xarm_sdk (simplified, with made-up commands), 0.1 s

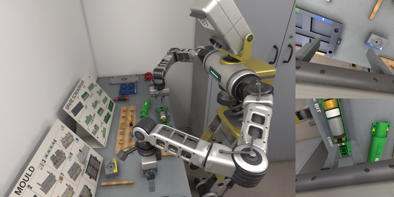R 323 -239 81, 0 1 -100, 99 -10 0, 27. L 465 297 153, 0 0 -100, 0 -100 0, 110. Base. Camera 496 766 758, -8 -85 -52, -99 14 -7
right.set_servo_cartesian([322.8, -239.4, 80.8, 179.9, -0.5, 84.0])
right.set_gripper_position(210)
left.set_servo_cartesian([464.7, 296.8, 152.9, -180.0, 0.0, 0.0])
left.set_gripper_position(850)
base.move(0.0, 0.0, 0.0)

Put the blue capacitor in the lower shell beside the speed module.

right.set_servo_cartesian([360.0, -207.7, 82.3, 180.1, -0.5, 84.0])
left.set_servo_cartesian([465.0, 296.9, 152.8, -180.0, 0.0, 0.0])
base.move(0.0, 0.1, 0.0)
